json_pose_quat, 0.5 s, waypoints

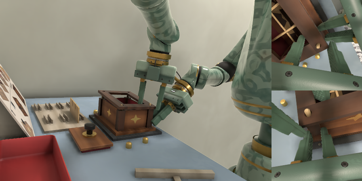R 338 200 36, 38 65 -66, 86 -51 0, 17. L 349 215 87, 9 1 -100, -96 -25 -9, 44. Base. Camera 100 756 231, 48 -86 -18, -86 -50 9
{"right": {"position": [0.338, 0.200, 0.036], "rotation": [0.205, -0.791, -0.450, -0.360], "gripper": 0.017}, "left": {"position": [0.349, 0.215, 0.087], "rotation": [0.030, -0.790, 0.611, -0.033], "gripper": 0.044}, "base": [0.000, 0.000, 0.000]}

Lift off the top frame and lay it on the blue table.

{"right": {"position": [0.337, 0.199, 0.028], "rotation": [0.201, -0.795, -0.452, -0.351], "gripper": 0.000}, "left": {"position": [0.348, 0.215, 0.116], "rotation": [0.029, -0.791, 0.611, -0.033], "gripper": 0.034}}
